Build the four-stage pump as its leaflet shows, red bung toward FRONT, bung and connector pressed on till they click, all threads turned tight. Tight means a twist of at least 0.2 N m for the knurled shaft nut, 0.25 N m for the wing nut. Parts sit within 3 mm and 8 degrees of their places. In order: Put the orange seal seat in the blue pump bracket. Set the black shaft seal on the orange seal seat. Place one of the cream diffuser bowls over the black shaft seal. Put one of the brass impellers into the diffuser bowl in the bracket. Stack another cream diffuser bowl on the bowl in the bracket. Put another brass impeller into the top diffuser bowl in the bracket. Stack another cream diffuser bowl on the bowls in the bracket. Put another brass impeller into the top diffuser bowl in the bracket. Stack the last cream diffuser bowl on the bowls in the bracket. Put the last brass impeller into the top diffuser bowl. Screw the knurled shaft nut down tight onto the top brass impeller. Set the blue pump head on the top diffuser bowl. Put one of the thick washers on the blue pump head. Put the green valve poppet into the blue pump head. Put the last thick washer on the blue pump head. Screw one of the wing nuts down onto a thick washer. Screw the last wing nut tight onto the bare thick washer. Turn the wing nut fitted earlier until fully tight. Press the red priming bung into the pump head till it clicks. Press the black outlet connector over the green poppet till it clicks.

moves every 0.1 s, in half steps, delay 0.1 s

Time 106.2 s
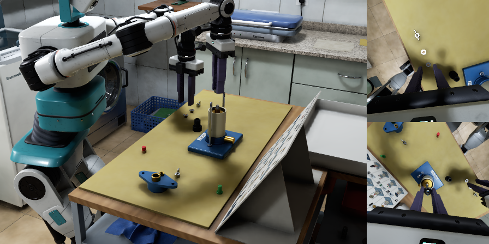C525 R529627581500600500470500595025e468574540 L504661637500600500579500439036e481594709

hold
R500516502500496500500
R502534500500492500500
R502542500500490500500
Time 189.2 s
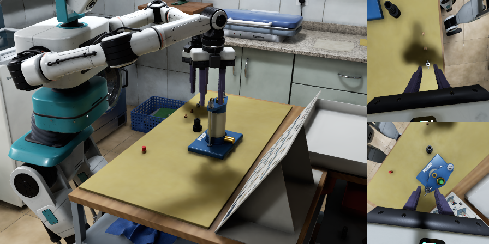C525 R523633568500600500597500523046e459579532 L517661664500600500410500544038e474591725

R500500500500392500500
R500500500500392500500
R500500500500394500500
R500500500498394500500
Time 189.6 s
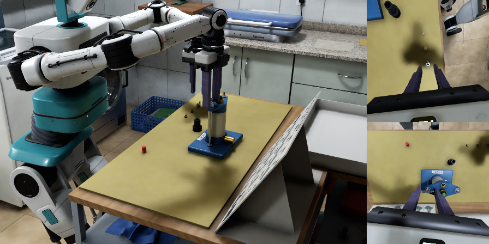C525 R523633568500600500557499582046e459581531 L517661664500600500410500544038e474591725

R500500500498392500500
R500500500500400500500
R500500500500438500500
hold
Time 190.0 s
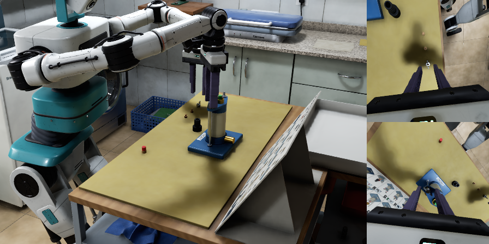C525 R523633568500600500481500598046e460582532 L517661664500600500410500544038e474591725

hold
R500500500500500500460
R500500500500500500460
R500500500500500500460
hold
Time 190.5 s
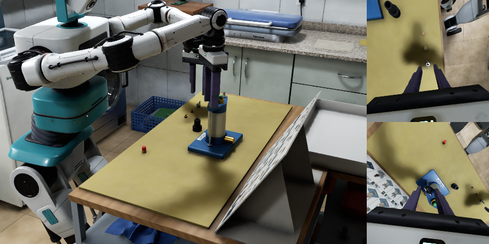C525 R523633568500600500471500596046e460582532 L517661664500600500410500544038e474591725

R500500500500500500469
hold
R502500500500508500500
R502500500500548500500
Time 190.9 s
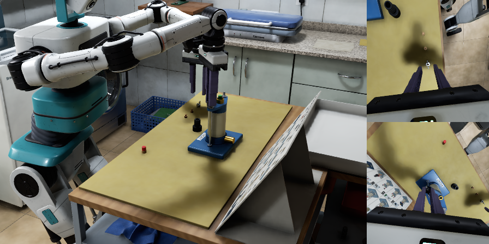C525 R523633568500600500471500596015e460582532 L517661664500600500410500544038e474591725

R502500500500588500500e496490500
R502500498500604500500
R502500498500608500500
R502500498500610500500
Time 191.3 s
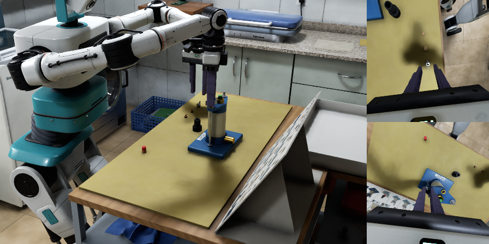C525 R523633569500600500526500597015e459580532 L517661664500600500410500544038e474591725

R502502498500610500500
R500502498500610500500
R500502498500610500500
R500500496500610500500
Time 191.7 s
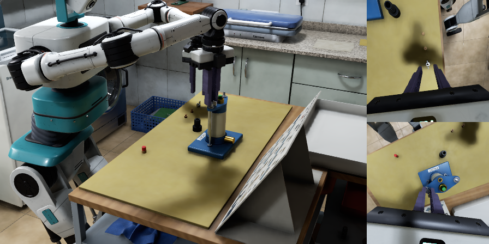C525 R523633569500600500589500545015e459579532 L517661664500600500410500544038e474591725

R500500496500610500500
R500500496500608500500
R500500496500608500500
R498500496500610500500e498484502
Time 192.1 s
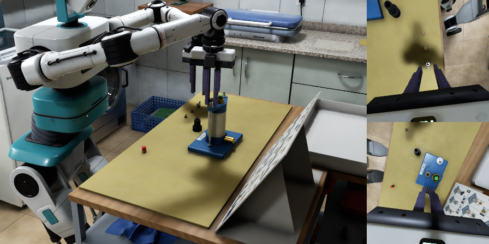C525 R524633569500600500593500464015e459578532 L517661664500600500410500544038e474591725

R498500496500610500500
R498502498500608502500
R498502498500608502500
R498502498500610502500
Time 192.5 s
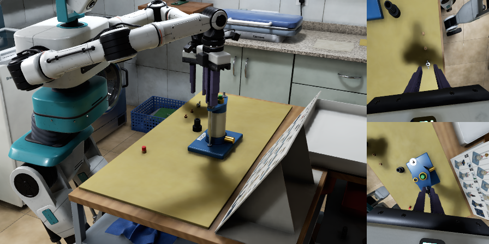C525 R524633569500600500536500407015e458576532 L517661664500600500410500544038e474591725

R498502498500610502500
R498502498500608500500
R498502498500608500500
R498502500500608502500
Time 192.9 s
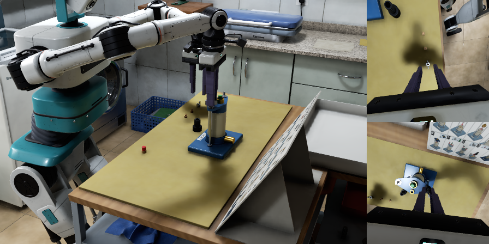C525 R524633568501600500464500407015e457574533 L517661664500600500410500544038e474591725

R498502500500608502500
R498502500500608500500
R498502500500608500500
R498502500500608502500
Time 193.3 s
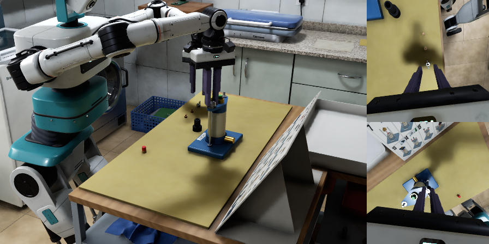C525 R523633568501600500403501474015e457573533 L517661664500600500410500544038e474591725

R500502500500608502500e496486512
R500502500500608500500
R500502500500600500531
R500502500500560500500
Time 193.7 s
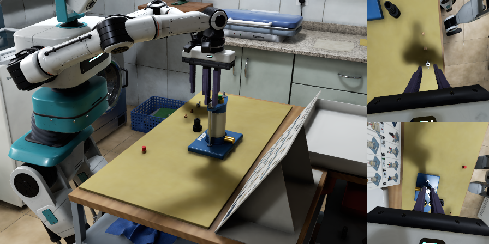C525 R523633568500600500416500554015e456570535 L517661664500600500410500544038e474591725

hold
hold
hold
hold
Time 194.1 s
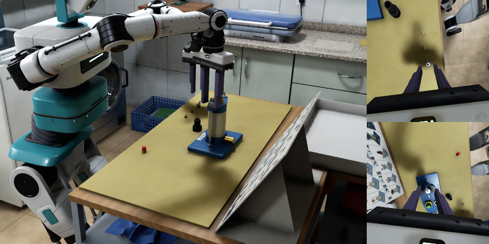C525 R523634568500600500433500575046e456569535 L517661664500600500410500544038e474591725

hold
hold
R500498500500454500500
R500498500500408500500
R502500500500394500500
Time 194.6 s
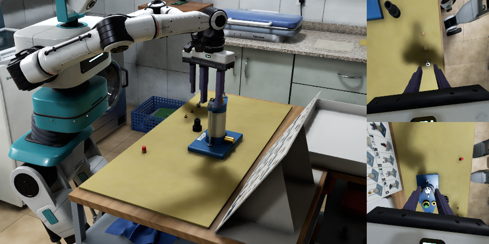C525 R523633568500600500417500556046e456569535 L517661664500600500410500544038e474591725

R500502500500392500500
R500502500500392500500
R500500500500392500500
R500500500500392500500
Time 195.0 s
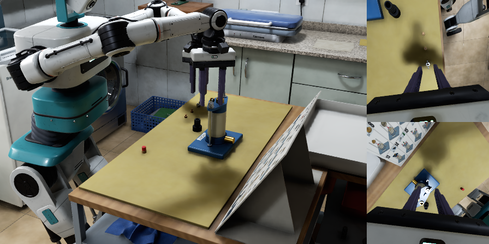C525 R523633568500600500403500476046e457572534 L517661664500600500410500544038e474591725

R500500500500392500500
R500500500500392500500
R500500500500394500500
R500500500500394500500
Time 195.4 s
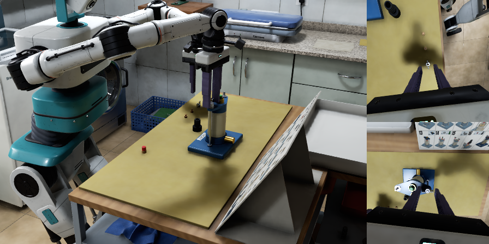C525 R523633568500600500444500417046e458574533 L517661664500600500410500544038e474591725

R500500500500392500500
R500500500500392500500
R500500500500392500500
R500500500500392500500
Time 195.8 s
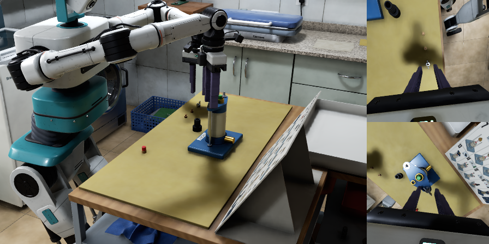C525 R523633568500600500533500406046e458577532 L517661664500600500410500544038e474591725

R500500500500392500500
R500500500500392500500
R500500500500394500500
R500502500500394500500e500498500
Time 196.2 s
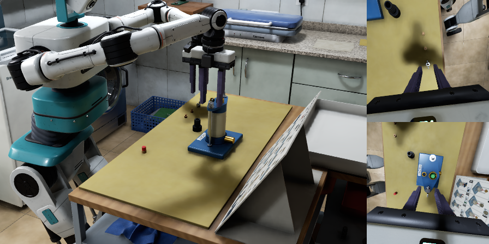C525 R523633568500600500588500452046e459578532 L517661664500600500410500544038e474591725

R500500500500392500500
R500498500500392500500
R500500500500392502500
R500500500500392502500
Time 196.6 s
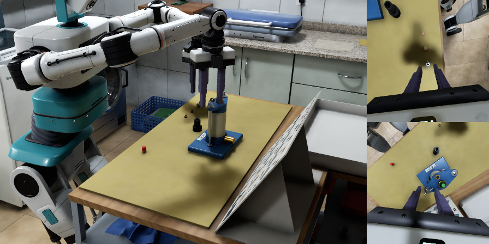C525 R523633568500600500591500543046e459579531 L517661664500600500410500544038e474591725

R500500500500392500500
R500502500500394500500
R500502500500394500500
R500500500500392500500
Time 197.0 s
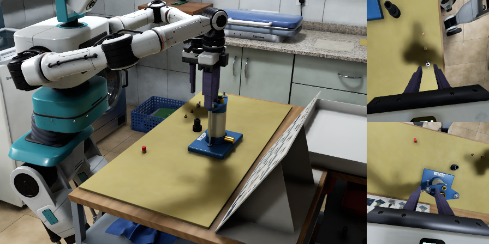C525 R523634568500600500530500595046e459581532 L517661664500600500410500544038e474591725

R500498500500400500500
R500500500500438500500
hold
hold
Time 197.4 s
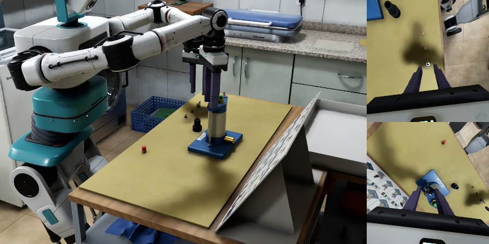C525 R523633568500600500471500596046e460582532 L517661664500600500410500544038e474591725

R500500500500500500460
R500500500500500500460
R500500500500500500460
hold
R500500500498500500469
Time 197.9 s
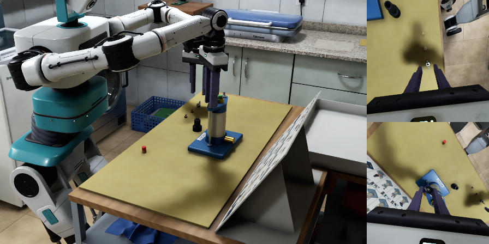C525 R523634568500600500471500596020e460582532 L517661664500600500410500544038e474591725

hold
R500500500500508500500
R500500498500548500500
R500500498500588500500
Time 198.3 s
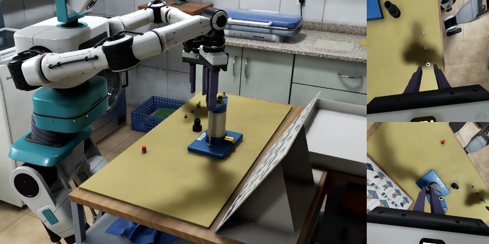C525 R523634568500600500479500598015e460582532 L517661664500600500410500544038e474591725

R500500498500604500500
R500500498500608500500
R500500498500608500500
R500500498500608500500
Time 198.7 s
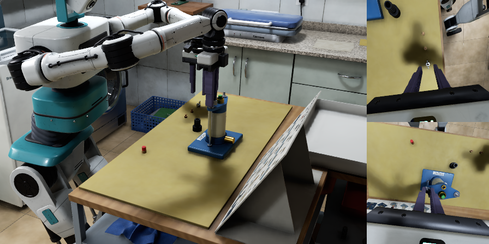C525 R523634569500600500555500583015e459581532 L517661664500600500410500544038e474591725

R500500498500608500500
R500500498500608500500e496486500
R500500498500608500500
R500500498500608500500
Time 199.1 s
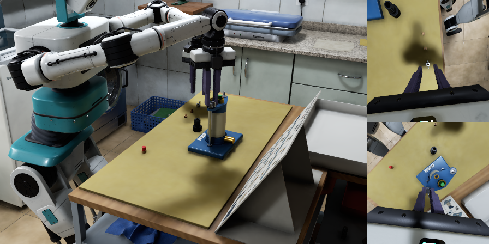C525 R523634569500600501599500515015e459579532 L517661664500600500410500544038e474591725

R500500496500608500500
R500500496500610500500
R498500498500610500500
R498500498500608502500
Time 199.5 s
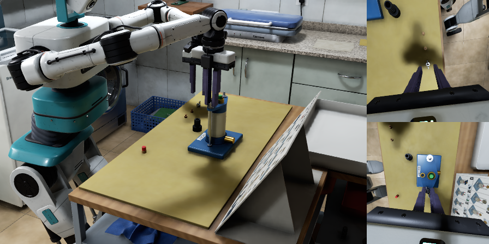C525 R524634569501600500577500437015e458578532 L517661664500600500410500544038e474591725

R498500498500608502500
R498500498500608500500
R498500498500608500500
R498500498500608502500
